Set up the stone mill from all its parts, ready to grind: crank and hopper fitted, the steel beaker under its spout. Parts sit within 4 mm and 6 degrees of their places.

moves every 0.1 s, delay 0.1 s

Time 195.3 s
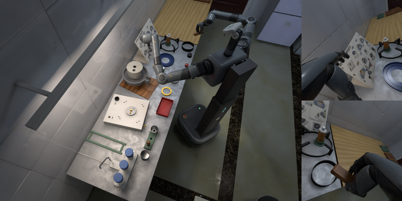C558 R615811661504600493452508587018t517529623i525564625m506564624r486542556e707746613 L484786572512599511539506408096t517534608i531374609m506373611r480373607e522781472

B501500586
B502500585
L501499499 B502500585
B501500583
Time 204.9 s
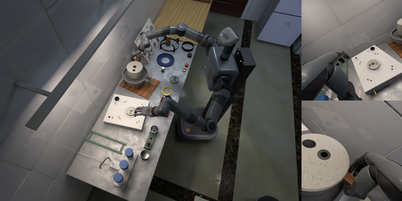C558 R463814563506600499401506511035t517521623i526573625m506573625r487540567e565754595 L492786404497599516598506481096t517530612i531378614m506376613r481387612e596781379

Lt500485509m500516511r506573461
Lt500489505i499510505m500513507r503543454
Lt500494502
hold
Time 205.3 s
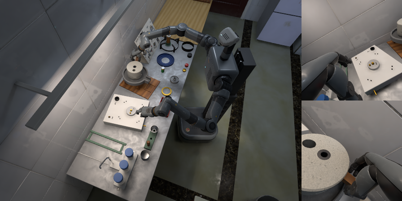C558 R463814563506600499401506511035t517521623i526573625m506573625r487540567e565754595 L492786404497599516598506481096t517514621i529393623m506392624r487459571e596781379

Lr500501496
Lr500500498
hold
R500498500 Lt499491502i500502501m500503500
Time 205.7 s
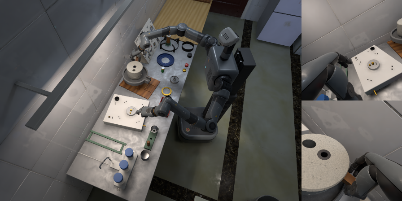C558 R463814563506600499401506511035t517521623i526573625m506573625r487540567e565754595 L492786404497599516598506481096t517513622i529393623m506393624r487460567e596781379

R500489500 Lt499485502i499508501m500509500
R501478501 Lt500482501i499512501m500513500
R504470506 L500505495499499500500t500486500i499511500m500513500
R509467512 L500512489498497500500t500488500i499511500m500513500
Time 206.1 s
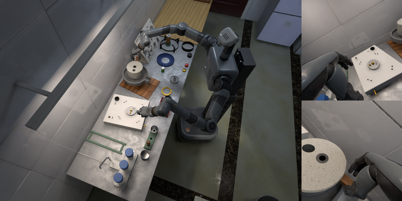C558 R463805564506600499401506511035t517521623i526573625m506573625r487540567e566751597 L491787403497599515598506482074t517495623i528405624m506405624r487460567e596782379

R519474521500500498500 L500525479497493499500t500492500i499513500m500513500
R529485526500500497500 L500538469496489499500t500491500i499513500m500512500
R534497524500499496500 L501546463495488499500t500493500i499512500m500512500
R536503518500499496500 L502549462494488499500t500496500i499505500m500505500
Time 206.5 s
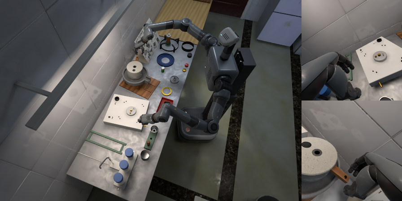C558 R475798574509600499401509511035t517521623i526573625m506573625r487540567e576746606 L492802390497599510600503495048t517485623i527420624m506420624r487460567e602785378

R537508509499500496500 L502550463494487498500t500498500i500505500m500505500
R535511501499500496500 L502549465495488498500t500501500i500501500m500501500
R530511495 L503544471496490498500t500496500i500503500m500503500r500500499
R525510492500500497500 L503538477496492499500t500501500i500500501m500499500r500501500
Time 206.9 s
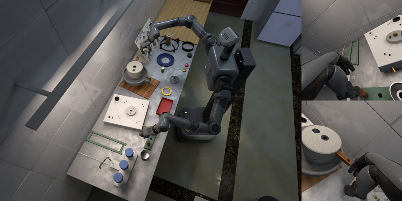C558 R490802576513599499401513510035t517521623i526573625m506573625r487540567e586745613 L493823375499600502599500512043t517483623i526424625m506424624r487460567e606791379

R517507492 L502528485497494499500t500494500i500503500m500503500r500500499
R510505494 L501520492t500500501i500501500m500500501r500500501
L500511497499499500500t500499500
R501501499 L500504499499499500500t500502500i500499500m500499500
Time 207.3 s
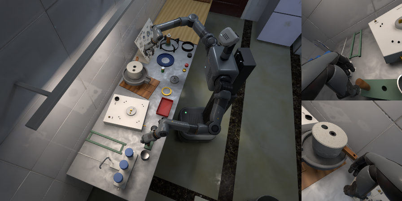C558 R495804573515599499402515511035t517521623i526573625m506573625r487540567e588744615 L494832370500600500598500518039t517481624i526426625m506425625r487460567e607793380

hold
hold
hold
hold
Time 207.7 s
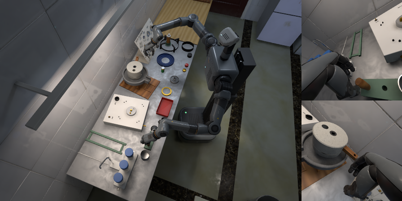C558 R495804573515599499402515510035t517521623i526573625m506573625r487540567e588744615 L493832370500600499598500518041t517482624i526425625m506425624r487460567e607794380

hold
hold
hold
L501507500
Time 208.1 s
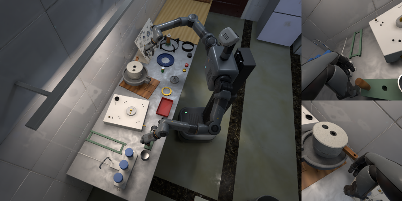C558 R495804573515599499402515510035t517521623i526573625m506573625r487540567e588744615 L493832370500600499598500518041t517482624i526425625m506425624r487460567e607794380

L501515500
L501522501
L501524501
L501520500
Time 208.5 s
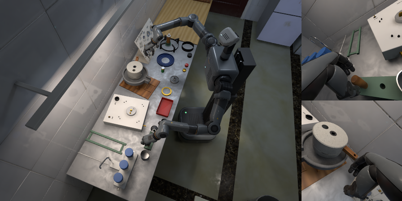C558 R495804573515599499402515510035t517521623i526573625m506573625r487540567e588744615 L494841371500600499598500518041t517482624i526425625m506425624r487460567e607797382

L500514500
L500507501
hold
hold
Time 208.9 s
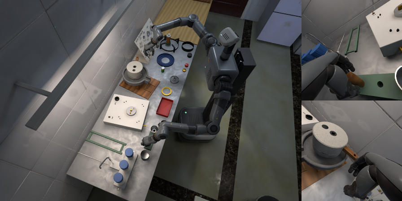C558 R495804573515599499402515510035t517521623i526573625m506573625r487540567e588744615 L494845371500600499598500518041t517482624i526425625m506425624r487460567e607798383

Lt500497500i500503500m500503500
Lt500495500i499505500m500505500
Lt500495500
Lt500495500i499505500m500505500
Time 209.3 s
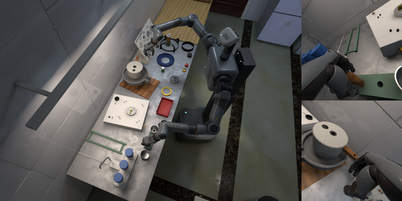C558 R495804573515599499402515510035t517521623i526573625m506573625r487540567e588744615 L494845371500600499598500518033t517478624i526429625m506429624r487460567e607798383

Lt500496500i499505500m500505500
Lt500496500i499505500m500505500
Lt500496500i499506500m500505500
Lt500496500i499506500m500505500
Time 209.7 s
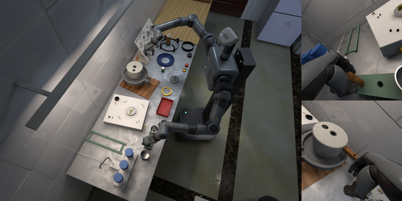C558 R495804573515599499402515510035t517521623i526573625m506573625r487540567e588744615 L494845371500600499598500518023t517474624i525434625m506434625r487460567e607798383

Lt500501500i500501500m500505500
Lt500497499i500502499m500501499r500500499
Lt501492498i500504499m500502499r500500498
Lt501487497i500505498m500502498r500500497
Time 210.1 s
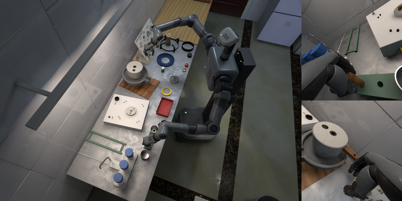C558 R495804573515599499402515510035t517521623i526573625m506573625r487540567e588744615 L494845371500600499598500518022t517474624i525436625m506436624r487460566e607798383

Lt501490498r500500497
Lr500500497
Li500506499m500504499r500500497
Lt501491498r500500497
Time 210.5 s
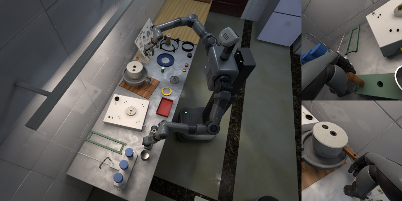C558 R495804573515599499402515510035t517521623i526573625m506573625r487540567e588744615 L494845371500600499598500518021t517473623i525436625m506436624r487460563e607798383

hold
L500498500t501490498r500500497
L500489500
L500477500m500504498r500499497
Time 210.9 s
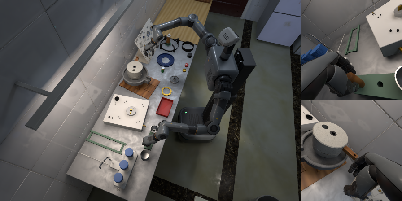C558 R495804573515599499402516510035t517521623i526573625m506573625r487540567e588744615 L494843371500600499598500518021t517473623i525436625m506436625r487460559e607797382

L500464503m500505498
L498455507t501489497i499507498
L495450518501499500500r500499499
R500500500 L492450529501498500500t501488497
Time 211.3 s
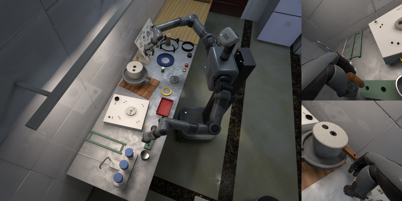C558 R495804573515599499402515510035t517521623i526573625m506573625r487540567e588744614 L493825375500600500598500519020t517473623i525436625m506436624r487459557e606792380

L488453537500497500500r500499499
L486457541500497500500r500499499
L485461544500497499500e470488509
L484463547500497499500
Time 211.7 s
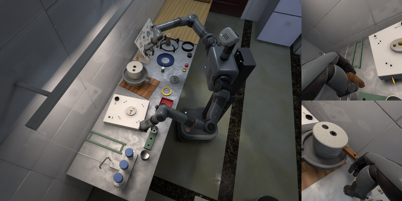C558 R495804573515599499402515510035t517521623i526573625m506573625r487540567e588744614 L487806392500600500597500524020t517473623i525436625m506436624r486457556e595788382

L482465547500497500500
L481468549500497500500
L480470550500497500500
L480471550500497500500
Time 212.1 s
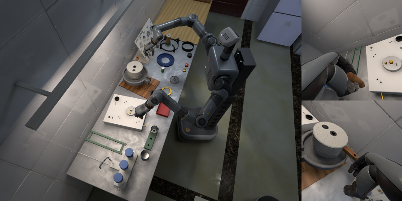C558 R495804573515599499402515510035t517521623i526573625m506573625r487540567e588744614 L478791413500600500596500529020t516473623i525436625m506436624r486457556e578783392

L480473549500497500500
L480476547500497501500
L483481540500498501500
L486485532500498500500
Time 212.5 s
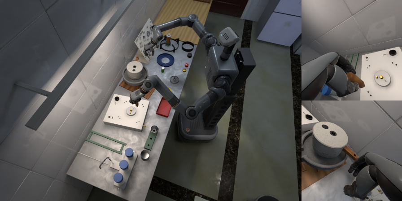C558 R495804573515599499402515510035t517521623i526573625m506573625r487540567e588744614 L469781433500600500594500533020t516473623i525436625m506436624r486457556e564776405

L489489524
L492492516
L497496508
hold
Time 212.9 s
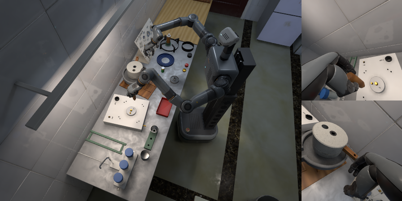C558 R495804573515599499402515510035t517521623i526573625m506573625r487540567e588744614 L466777440500600500594500534020t516473623i525436625m506436624r486457556e560773412

hold
L500500499
B500500499
B500500490
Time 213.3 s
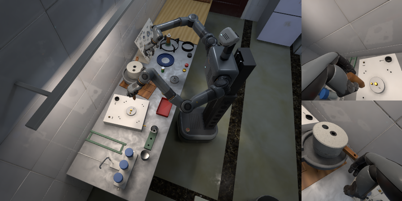C558 R495804573515599499402515510035t517521623i526573625m506573625r487540567e588744614 L466778440500600500594500534020t516473623i525436625m506436624r486457556e560773412

L500500501500499500500 B501500473
R501499501 B502500454
R501500504 L500499505 B502500442
R501501505499500500500 L500499505499501500500 B501500438
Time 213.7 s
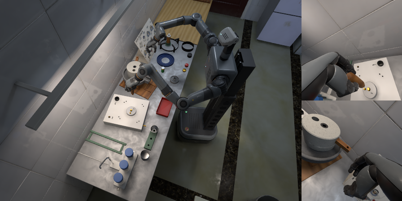C558 R504804590515599497404516522035t517521623i526573625m506573625r487540567e602744621 L459778462500600500597500524020t516473623i525436625m506436624r486457556e550773423

L501499503t503488497 B501500442
B502500454
R500498496 L501500496 B501500471
L499501495 B500500488
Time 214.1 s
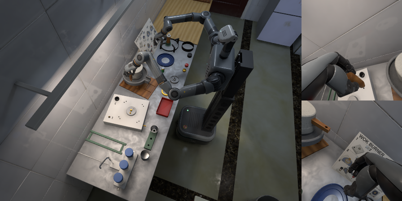C558 R519804610514599494408516536035t517521623i526573625m506573625r487540567e620744626 L456777491500600499600500508020t518473623i525436625m506436624r486457556e539772438

R498499496 L499501495 B501500489
B502500474
R500500502 L500500502 B503500454
B504500441
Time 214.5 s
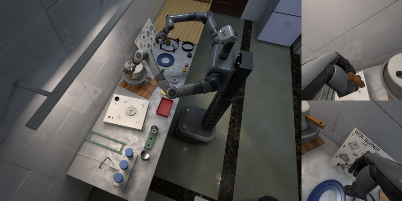C558 R526804618514599494411516542035t517521623i526573625m506573625r487540567e628744627 L455778502500600500600500501020t518473623i525436625m506437624r486457556e534773445

R503502505 L502498507 B505500438
Lt500488497 B504500442
B503500454
L499500495 B502500471
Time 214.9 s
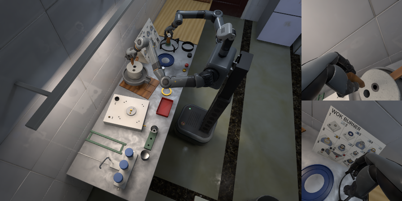C558 R548805639513599491419516557035t517521623i526573625m506573625r487540567e650744629 L457778538500600499599500484020t517473623i525436625m506436624r486457556e525772467

L499499495
R498499498 L499500496
hold
hold
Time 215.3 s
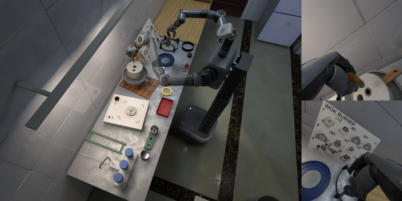C558 R550804640513599491420516558035t517521623i526573625m506573625r487540567e651744629 L458778540500600499598500482020t517473623i525436625m506436624r486457556e525773468

hold
hold
L506499509500499500500
L510499519500498500500
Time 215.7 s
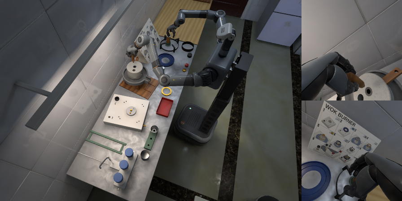C558 R550804640513599491420516558035t517521623i526573625m506573625r487540567e651744629 L459777541500600500599500483020t517473623i525436625m506436624r486457556e525773469

L512501531500497500500
L512504541500496500500
L510511547500496500500
L507516547500496501500
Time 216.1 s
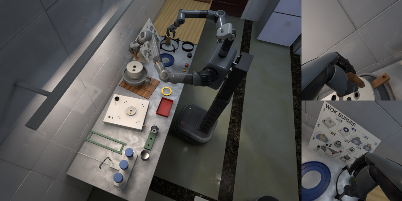C558 R550804640513599491420516558035t517521623i526573625m506573625r487540567e651744629 L463780558500600500599500488020t517473623i525436625m506436624r486457556e527770483

L503520538500496501500
L500522527
L499520515500499500500
L499516507
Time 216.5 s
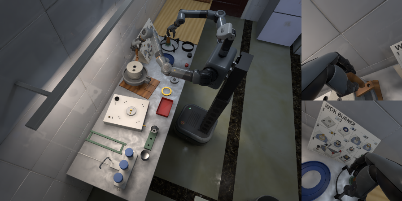C558 R550804640513599491420516558035t517521623i526573625m506573625r487540567e651744629 L463789571500600499600500492020t517473623i525436625m506436624r486457556e531769494

R499499499 L499509501
hold
R500500499
R501500500 L501499501
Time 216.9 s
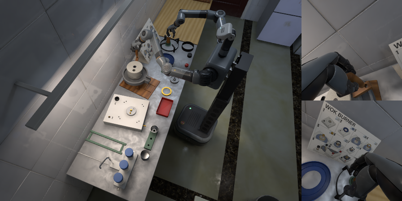C558 R549804639513599491420516558035t517521623i526573625m506573625r487540567e651744629 L463791571500600499600500492020t517473623i525436625m506436624r486457556e532770494

hold
L500500500
L500502500501500501500
L501504500501500502500
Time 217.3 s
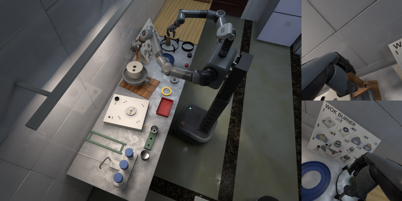C558 R550804640513599491420516558035t517521623i526573625m506573625r487540567e651744629 L463791572499600500600501492020t517473623i525436625m506436624r486457556e532771494

L502505500
L502505501501500502500
L501504501
L500505500
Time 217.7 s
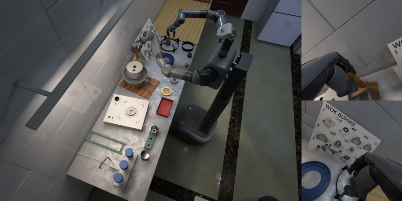C558 R550804640513599491420516558035t517521623i526573625m506573625r487540567e651744629 L464794572497600501600503492020t517473623i525436625m506436624r486457556e531773493

L500505500t502488498i499508498
L501506500
L500505500
L500504500
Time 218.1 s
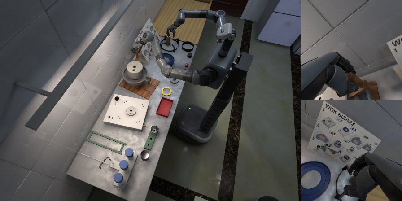C558 R550804640513599491420516558035t517521623i526573625m506573625r487540567e651744629 L464796572497600501600503492020t517473624i525436625m506436624r486457556e532774493

L500505500
L500505500
L500505499
L500505499
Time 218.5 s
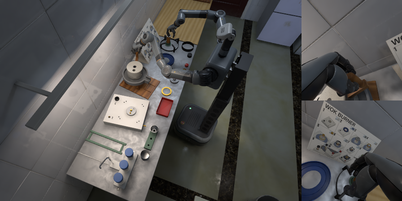C558 R550804640513599491420516558035t517521623i526573625m506573625r487540567e651744629 L464798572497600501600503492020t517473624i525436625m506436624r486457556e532775492

hold
hold
L506501498e497501496
L513501497e497505491
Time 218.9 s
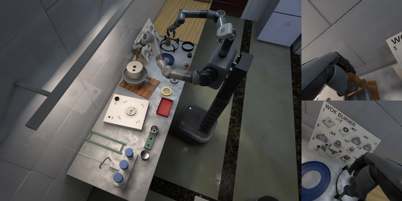C558 R550804640513599491420516558035t517521623i526573625m506573625r487540567e651744629 L465799572497600501600503492020t517473624i525436625m506436624r486457556e532776491

L520501494e498511488
L524501492e499514487
L522501491e499512488
L518501491e499509489
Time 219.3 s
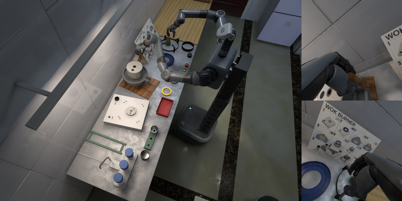C558 R550804640513599491420516558035t517521623i526573625m506573625r487540567e651745629 L474799569496600501600504492020t517473624i525436625m506436624r486457556e531781486

L513501493
L508501495
L504501497
L501501499
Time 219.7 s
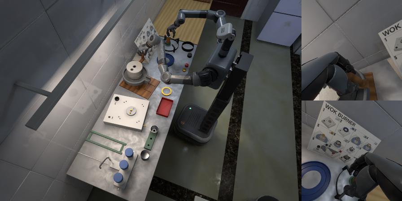C558 R550804640513599491420516558035t517521623i526573625m506573625r487540567e651744629 L478799567497600501600504492020t517473624i525436625m506436624r486457556e531783483

L497501501
L494501503
hold
hold
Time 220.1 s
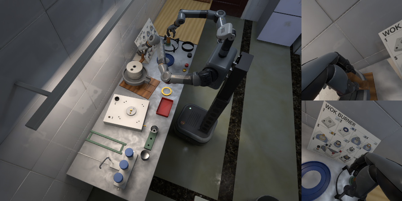C558 R550804640513599491420516558035t517521623i526573625m506573625r487540567e651744629 L477799568497600501600503492020t517473624i525436625m506436624r486457556e531782484

hold
hold
L499500500t501494499i500504499m500502500
Lt500501500i500501500m500501500
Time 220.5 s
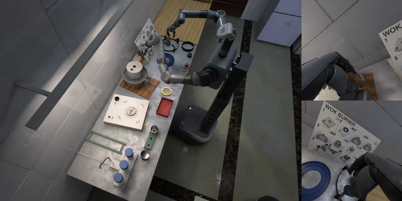C558 R550804640513599491420516558035t517521623i526573625m506573625r487540567e651744629 L477799568497600501600503492020t517473624i525436625m506436624r486457556e531782484

L500499500i500499500m500499500
L500499500t500501500i500498500m500498500
Lt500501500i500497500m500497500
Lt500502500i500497500m500497500
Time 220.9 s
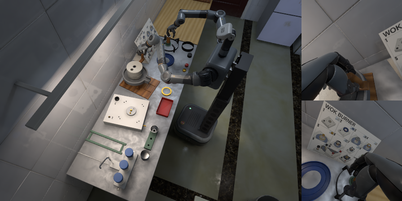C558 R550804640513599491420516558035t517521623i526573625m506573625r487540567e651744629 L476799568497600501600503492025t517475624i525434625m506434625r486457556e531782484

Lt500507500i501491500m500492500r500501504
Lr500503506
Lt500504499i501495499r500502507
Lt500500499r500501506
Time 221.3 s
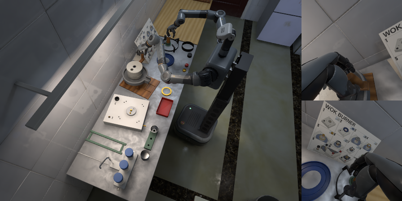C558 R550804640513599491420516558035t517521623i526573625m506573625r487540567e651744629 L476799568497600501600503492038t517481624i526426625m506427625r487460562e531782484

L500498500m500499500r500500505
L500488500t500505500i501494500m500494500
L500478499t500511500i501489500m500488500
L501472496t500516500i501484500m500484500
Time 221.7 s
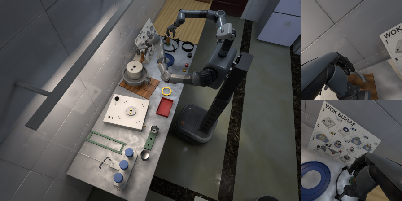C558 R550804640513599491420516558035t517521623i526573625m506573625r487540567e651744629 L476794568497600501600503492047t517485624i526421625m506421625r487460566e530780485

L501472490t500517500i502484500m500484500
L500482475500502500500
L499495459500503500500e493510463
L499505446500503499500e495517451
